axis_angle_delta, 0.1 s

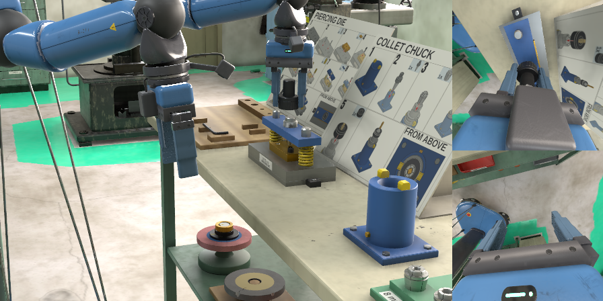R 574 -283 139, 13 -1 -99, 64 -76 9, 94. L 594 198 134, 0 0 -100, 97 25 0, 41. Base. Camera 1061 -1270 489, -37 88 -29, 92 38 0

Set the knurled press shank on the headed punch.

right position: 0.0 0.0 0.0
left position: 0.7 -0.7 -0.5; rotation: -0.26 -0.35 0.90 1.1; gripper: 3.1
base: 0.0 0.0 0.0
